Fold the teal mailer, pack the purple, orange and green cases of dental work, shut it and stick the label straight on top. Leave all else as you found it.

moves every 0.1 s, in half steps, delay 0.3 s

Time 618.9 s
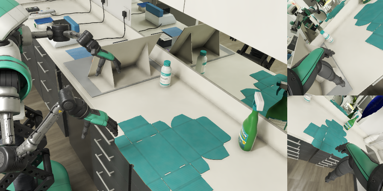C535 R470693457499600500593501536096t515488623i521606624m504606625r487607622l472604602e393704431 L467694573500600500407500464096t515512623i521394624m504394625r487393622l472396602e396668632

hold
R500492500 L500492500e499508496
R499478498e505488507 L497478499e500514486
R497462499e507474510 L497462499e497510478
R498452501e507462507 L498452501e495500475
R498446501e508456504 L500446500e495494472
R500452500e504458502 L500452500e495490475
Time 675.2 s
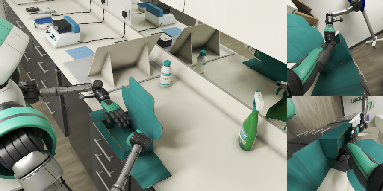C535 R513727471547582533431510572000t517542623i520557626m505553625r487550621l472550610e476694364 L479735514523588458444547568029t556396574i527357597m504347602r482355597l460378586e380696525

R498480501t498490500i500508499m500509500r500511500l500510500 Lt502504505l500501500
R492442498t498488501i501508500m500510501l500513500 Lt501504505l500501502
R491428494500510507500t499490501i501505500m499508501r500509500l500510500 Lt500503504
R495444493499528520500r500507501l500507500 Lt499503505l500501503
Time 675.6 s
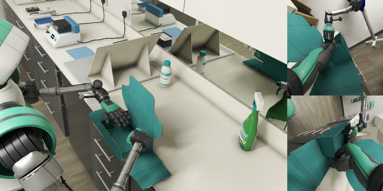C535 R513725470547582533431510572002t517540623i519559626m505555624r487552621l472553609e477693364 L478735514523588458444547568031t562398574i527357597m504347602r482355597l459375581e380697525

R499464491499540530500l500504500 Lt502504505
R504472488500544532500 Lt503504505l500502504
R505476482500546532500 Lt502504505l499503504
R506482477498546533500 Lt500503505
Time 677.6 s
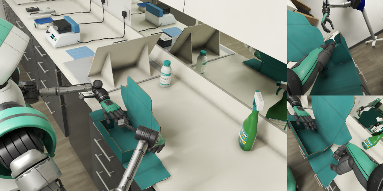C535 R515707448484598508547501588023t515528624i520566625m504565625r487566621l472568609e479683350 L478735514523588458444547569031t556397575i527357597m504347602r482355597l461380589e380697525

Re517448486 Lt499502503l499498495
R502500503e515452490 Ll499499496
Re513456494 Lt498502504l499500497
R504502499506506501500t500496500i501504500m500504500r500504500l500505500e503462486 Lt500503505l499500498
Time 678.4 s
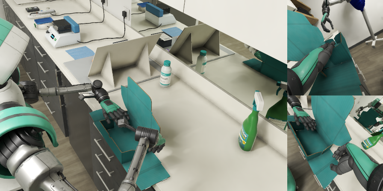C535 R515707448484598510549499587024t515528624i521567625m504566625r487567622l472569610e486660342 L478735514522588458444547569029t555396574i527357597m504347602r482355597l460377582e379696525

R505516475532544505500 Lt499503505l500501502
R501514477529540504500
R500514478527538504500 Ll500501502
R499516477527538504500 Lt499503504
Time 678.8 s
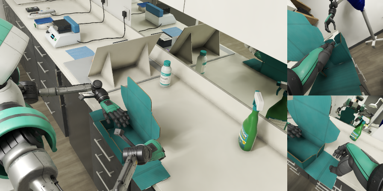C535 R517709443491592537576483562036t515521624i521572625m504572625r487573622l472575610e478651331 L478735514523588458444547569029t555396574i527357597m504347602r482355597l460376582e379697525

R499518474529540504500 Ll500501502
R497518471532546505500
R494520470535550505500 Lt501502504l500501502
R491524470537552504500 Lt500502504l501502503
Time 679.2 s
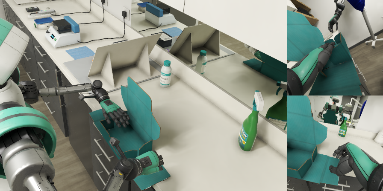C535 R516712438502583556591475533036t515521624i521572625m504572625r487573622l472575609e475646327 L478735514523588458444547569029t554396575i527357597m504347602r482355597l460376583e379697525

R489526469537552504500 Lt499502504
R490522475531544503500 Lt496501504l500501501
R495518486522532504500 Lt496501504
R495516493517524503500
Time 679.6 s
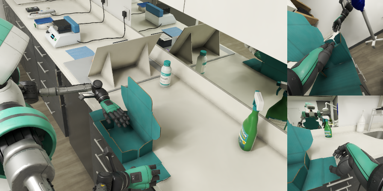C535 R515716431523566571596474492036t515521624i521572625m504572625r487573622l472575609e474649327 L478735514522588458444547569029t553396574i527357597m504347602r482355597l460377585e380696525

R494516495516522501500e470558499
R494516492516524501500e449570493
R489526488522534504500e418598498
R484532487532546505500e380628512
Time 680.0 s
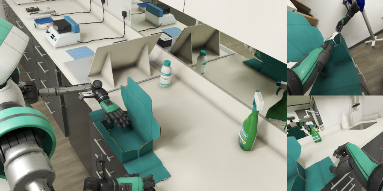C535 R513719426541553574591481463036t515521624i521572625m504572625r487573622l472575609e472659328 L478735514522588458445547569028t551395575i527357597m504347602r482355597l460377586e379697525

R479538487529546504500e354628527
R477538491524536503500e351602541
R485528496514522503500e399558533
Re461520514
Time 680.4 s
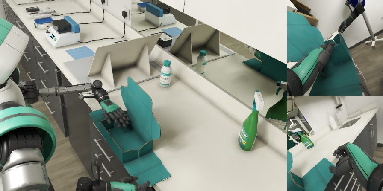C535 R511724424558541570579492439036t515521624i521572625m504572625r487573622l472575609e455680328 L478735514522588458445547569028t551395574i527357597m504347602r482355597l460377586e380696525

hold
hold
hold
hold
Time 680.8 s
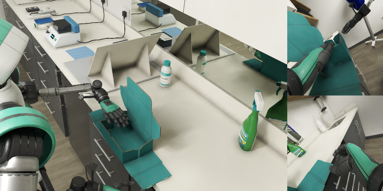C535 R508728422570535563567500426036t515521624i521572625m504572625r487573622l472575609e434694334 L478735514523588458445547569028t551395574i527357597m504347602r482355597l460377586e379697525

hold
hold
R503500505 Ll500500499
hold
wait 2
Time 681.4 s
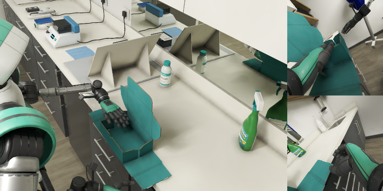C535 R508729422570535563567500426036t515521624i521572625m504572625r487573622l472575609e434694334 L478735514522588458445547569028t551395574i527357597m504347602r482355597l460377586e379697525

R497530507e458518519 Ll500499499
R494556509e413534543
R504558517e429536551
R520544525499502498500e469534550 Ll500501502
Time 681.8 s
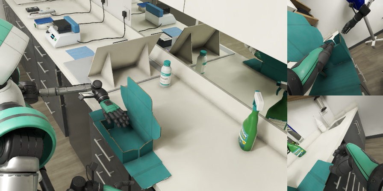C535 R508729422570535563567500426036t515521624i521572625m504572625r487573622l472575609e434694334 L478735514523588458445547569028t551395574i527357597m504347602r482355597l460377584e379697525

R539524532e502530545
R548506530i500501500l500501500
R534482518501500504500
R515460504500500507500t500499500i500501500m500501500r500501500 Ll500501501
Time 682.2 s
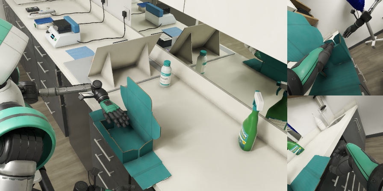C535 R510739426570534562566499425036t515521624i521572625m504572625r487573622l472575609e421701344 L478735514523588458445547569028t551395574i527357597m504347602r482355597l460376584e379697525

R504440502498500511500t500498501l500501500
R500428510499498516500t500497501i500502500m500502500r500502500l500502500e507494488
R499428520500488517500e521490481
R500432532498478518500t501497500i500502500m500502500r500502500l500502500e536490478
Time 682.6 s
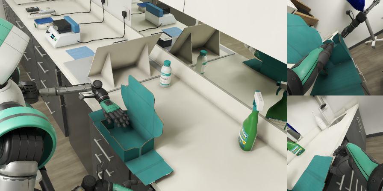C535 R515734429569536562566502425037t515520624i521573625m504573625r487574622l472576610e423704348 L478735514522588458444547569028t551395574i527357597m504347602r482355597l460378586e379697525

R499436544498474518500e546496493
R498442554498476518500t502496500i500501500m500502500l500501500e551506511
R501452562499480516500t502495500r500501500e555514528
R506464566497482514500t502494500i500501500r500501500l500502500 Ll500499500
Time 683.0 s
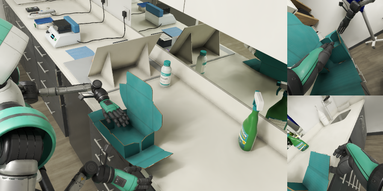C535 R514719434557545569573510433040t514520624i521575625m504575625r487576622l472578610e427702344 L478735514523588458445547568028t552395574i527357597m504347602r482355597l460378586e379697525

R506474566497490514500t502494500i500501500m500501500r500501500
R501480565497504514500i500502500m500501500r500501500
R494488558496518512500t502496500r500501500 Ll500499499
R490492548498526511500 Ll500500499
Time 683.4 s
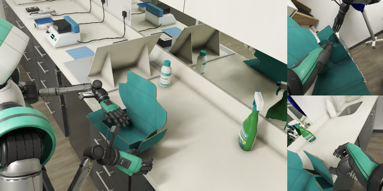C535 R513709447541552575580518443044t514517624i521576625m504577625r487577622l472579610e439705350 L478735514523588458444547568027t550394574i527357597m504347602r482355597l460377585e380697525

R492496530499520506500
Ll500500499
Lt500503505l500500501
Rt500499501 Ll500501501
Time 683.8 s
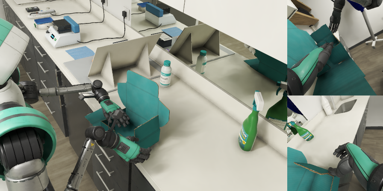C535 R511706457546557569571523433048t516515624i521578625m504577625r487578621l472580610e443712370 L478735514523588458444547568027t549394574i527357597m504347602r482355597l460377585e380697525

Lt501503505
Ll500501501
R505502504t499500500 Lt502504505
R513504498 L499530498t502505505l500501501
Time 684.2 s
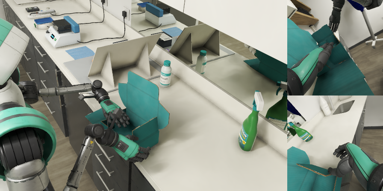C535 R511706457547557568570523432048t516514625i521578625m504577625r487578621l472580610e442712373 L478735514523588458444547569027t549394574i527357597m504347602r482355597l460377585e379697525

R525504490501498502500e511494485 L503532493t503505505l500500501
R537506494501488502500t499500500e521490474 L504532492t504505505
R544506501499480503500e528488474 L503532491t503504505
R542504515499480503500t500500499e529490490 Lt503503504l500500499
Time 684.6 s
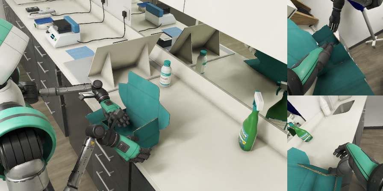C535 R513707456547557568570523432048t515515625i521578625m504577625r487578621l472580610e443712372 L479735514523588458444547568028t550395574i527357597m504347602r482355597l460378586e380697525

R537500526500486500500t500501499e527494508
R527498532500490500500e525498519 Lt500502503
R515498533500492500500
R503496529 L496532498l500501501
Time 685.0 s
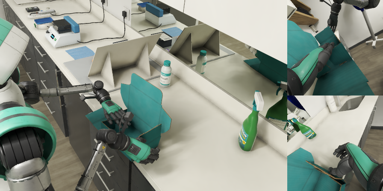C535 R521707458537557573578525442047t515516624i521578625m504577625r487578621l472580610e448710368 L480735512522588458444547569029t552395575i527357597m504347602r482355597l460377586e381697524

R493496522 Lt499502503
R493500512
Rt501499501 Ll500501501
R502502503t501498501 Lt501502504l500501501
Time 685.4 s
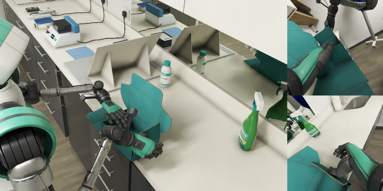C535 R523706464534557575580524446046t515517624i521578625m504577625r487578621l472580610e452710372 L480735513522588458444547569028t550395574i527357597m504347602r482355597l460377585e381697524

Lt503503504l500501502
Lt501502504
hold
Rt500499500 Ll500499499
R502502503t500501500i500499500m500499500r500499500
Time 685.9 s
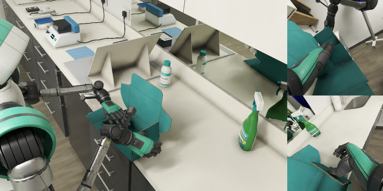C535 R522706464534557575580524446046t515516625i521578625m504577625r487578621l472580610e452710373 L480735512523588458444547569027t550394574i527357597m504347602r482355597l460378586e381697524

R482510517502510511500t500504500i500498500l500499500 L495532496
R457522537505524521500t500501500i500499500e482512558 L495532493l500499499
R455532541508528526500t499500500i500499500e492506552 L493532493t500503504
R468540531511522526500e501500526 L493532493
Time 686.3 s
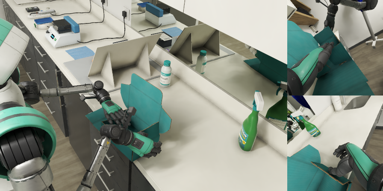C535 R522706464534557575580524446046t515516625i521578625m504577625r487578621l472580610e452710373 L480735512523588458444547569027t551394574i527357597m504347602r482355597l460378586e381697524

R484546519510510525500t498495500e500500507
R497544509507500522500t497496500e494502499
R503536505502496513500t497497500e496502498 Lt502503505
R505528504493496505500t497500500i500499500m500499500r500499500e504500499
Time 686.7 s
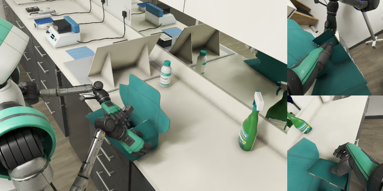C535 R513712470537558573564541435041t517520624i521576625m504576625r487577622l472579610e450711382 L479735511523588458444547568027t548394573i527357597m504347602r482355597l460376584e380697524

R499520506483498497500t498503500r500497500l500497500
R493514512475502493500t498512498i500495499m500497499r500496500l500496500 L494530499t502503505l500501500
R491516516470502489500t497510499i500496500m500498500r500495500l500494500 Lt503504505
R494524516467500487500t494510499i500497500 L496532498501500502500
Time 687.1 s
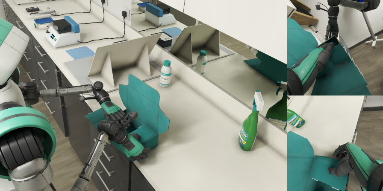C535 R512719471530560574560548437047t517514625i521576625m504576625r487577622l472579610e449712382 L479735511522588458444547569027t548394574i527357597m504347602r482355597l460376584e380697524

R499526513467498487500i500499500m500499500r500499500l501497500 Lt501503504
R500524510469498487500r500499500 Lt503504505l500499499
R500522507474498486500l500500499 Lt504505505
R503516505478500486500 Lt505505505
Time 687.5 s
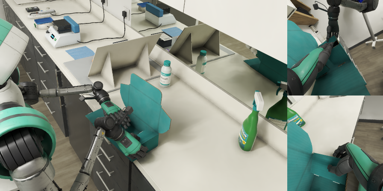C535 R511722473536570562563531429036t521521624i521572625m504574625r487573622l472573610e452711387 L479735511522588458444547568027t548394574i527357597m504347602r482355597l460377584e380697524

R507516503476496480500t497505499i500497500m500497500e517492503
R511514505473490475500r500499500l500499500e523490499 Ll499500500
R509514503470492474500e520492501 L494532499
R507512503475496478500t499505500i500497500m500498500r500499500
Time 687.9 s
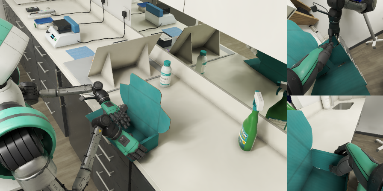C535 R510726473543576549566511426034t518523624i521571625m504573625r487572622l473573609e454710390 L479735511523588458444547568027t549394574i527357597m504347602r482355597l460376583e380697524

R504508502487500487500t499506500m500498500r500499500 Lt503504504l500501501
Rt499507499i500496499m500497499r500499500 Ll500501502
Rt500508498i500496499m500496499r500498500l500499500 Lt503503504
Rt500509498i500495499m500496500 L504502502500500500500t503503504l501501502
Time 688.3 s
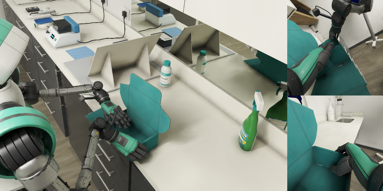C535 R512728473554576536569485430028t517526623i521568625m504570625r487571622l473572609e458709391 L479735511523588458444547568028t549395574i527357597m504347602r482355597l459376583e380697524

Rt500509498i499495499m500497500
R501500502t500509498i499494499m500498500r500498500
Rt501509497i499492498m500497499l500499500
Rt501509497i500491498m500497499r500498500 Lt499501501
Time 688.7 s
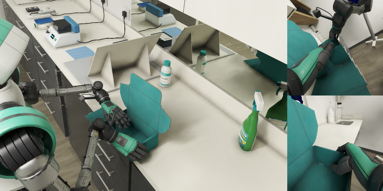C535 R512728473555576535569482430019t516531623i521565625m504566624r487569622l473571609e458709391 L479735511522588459444546569029t550396576i527357597m504347602r482355597l460377585e380697524

Rt501509497i500490497m500497499r500498499 Lt499500501l500500499
R499500503502500503500t500504499i500495499m500499500r500499500 L494514499
R498496501511498509500t500499500i500501500m500501500r500501500 L489528498499500503500
Rt499495502m500502501r500496501l500495500 L488534496t500500499
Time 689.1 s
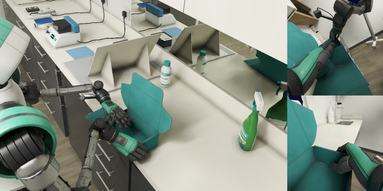C535 R512728473556576535569482429012t516536622i520564625m504563624r488567622l473570609e458709391 L480734511523588458444547568030t551397577i527357597m504347602r482355597l460377586e380697524

R500502500494500495500t501509498i500492498m500498500r500494500l500492500 L489532495502500503500t501501500l499499500
R501506502485500486500t502523491i500485495m500494498 Lt503502501
Rt503529487i499483494m500492497 Lt505502502
Rt502522489i499482494m500492497r500498500 Lt505502502l500500499
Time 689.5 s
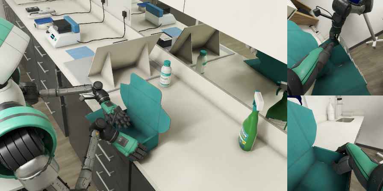C535 R512728473552576539570488429015t516534622i521565625m504564624r488566622l473569609e457709390 L479735511523588458444547568027t548394575i527357597m504347602r482355597l460377585e379697524

Rt502519491r500497500l500498500 Ll500501501
Ri500481494 Lt504503504
Rt502521490i500481493m501492498r500497500l500497500 L494530499t504504504
R502500503503500505500t502522489i499480492 Ll500499499
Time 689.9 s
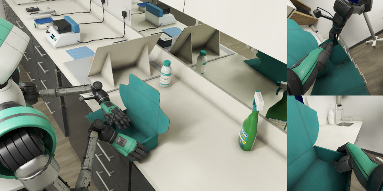C535 R512728473557575534569480430003t516543620i520562624m504560623r488561621l473562609e457709391 L479735511523588459444547568026t548393572i527357597m504347602r482355597l460376584e379697524

R506496501512500514500 Lt503504505l500499498
R506494498522500521500t502523488i498480492m500491496r501495498l500498500 Lt503503505l500499498
R506492498527500525500 Ll500499498
R504494499523500523500e497502485 Lt503504505l500498497
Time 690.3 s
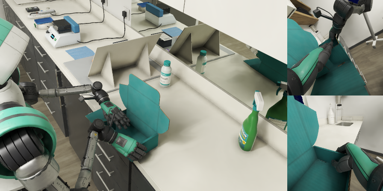C535 R512728472556575535569481430003t517542621i522561625m504560624r487558622l473559609e457709391 L479735511523588459444547568026t547393573i527357597m504347602r482355597l460378587e379697524

R503496501t504526487i500483494m501492497 Ll500498496
Lt503504505l500498496
R502500506501500502500 Lt505505505l499498495
Rt505528486i500485494 Ll499497494
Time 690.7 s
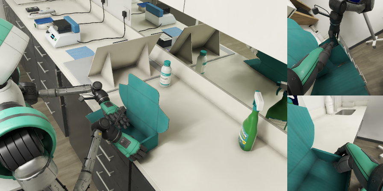C535 R512727472544576548570505429004t515540622i520559624m504559624r488559622l473558609e456709387 L479735511523588459444547568027t549393574i527357597m504347602r482355597l461379588e379697524

Lt506505505l499497494
Lt505504504l499498495
hold
Lt505505504
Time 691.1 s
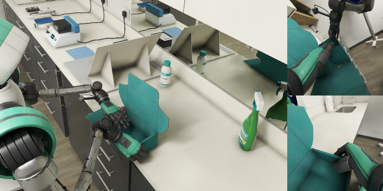C535 R512727472542576549570507429004t514540622i520558625m504559624r488559622l473558609e456709387 L479735511523588459444547568027t549394575i527357597m504347602r482355597l460377584e379697524

R501506504491498494500t505523490i500488496m500494498r500495498l500499500
R502514506475498478500t505518492i500491496m500495498r500496498 Ll500500501
R505516507474498476500t504515494i500492497m500496499 Lt507505504l500500502
R505508504491498494500t503512495i500492497m500498499r500499500 Lt507505503l500501503
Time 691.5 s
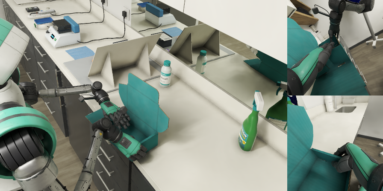C535 R512727472542576549570507429004t515540622i520558625m504559624r488559622l473558609e456709387 L479735511523588459444547568028t551395574i527357597m504347602r482355597l460375579e379697524

R507504500505498507500t502510496i500492497 Lt506504503
Rt501508497i500493498 Ll500501502
R507510503 Lt505504503l500501502
R505518504498500501500t501508498i499495499m500499500 Lt505503503l500501502
